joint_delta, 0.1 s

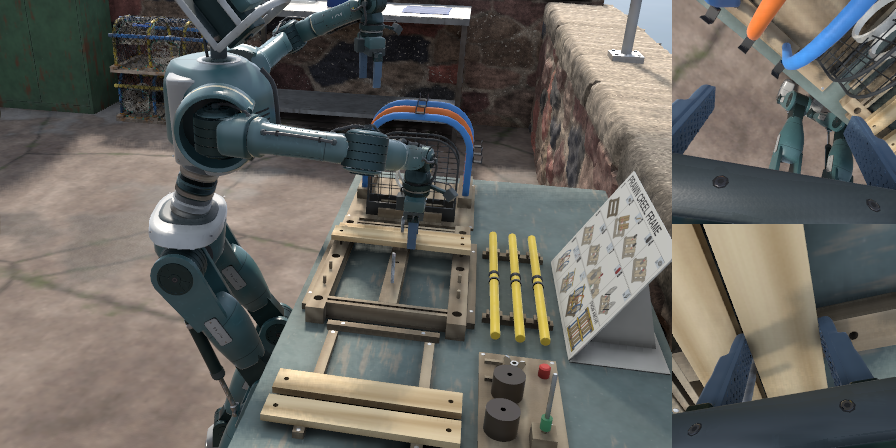R joints 89 20 -110 84 92 -70 75, 490 -72 69, -1 0 -100, -21 -98 0, 55. L joints 115 69 -88 102 -75 113 -128, 400 363 358, 0 -1 -100, 26 -97 1, 110. Torso joints 400. Base. Camera 260 -1588 826, 2 90 -43, 100 -2 2

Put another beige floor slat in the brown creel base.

R490495496494491507499490 B500500500
